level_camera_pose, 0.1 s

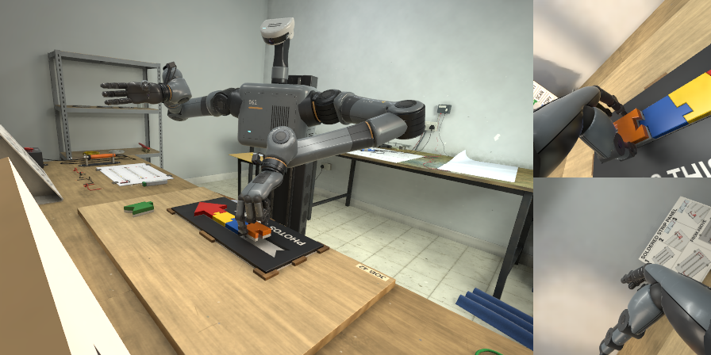R -413 -5 900, 3 2 -100, -99 14 -2, 96, tips 17 -13 122, 29 106 124, 6 107 125, -18 107 121. L -9 298 656, 10 99 -10, 60 2 80, 29, tips 16 -13 124, 26 -73 125, 6 -45 64, -13 -42 56. Base. Camera 1209, 2 26 97, 100 -6 0
R397499475503502400401514498096t500500500i500500500m500500500r500500500 L498575414510599490560502580029t500500500i500500500m500500500r500500500 B500500500

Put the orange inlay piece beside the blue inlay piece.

L498576414510599490560502580014t502486499i499514497
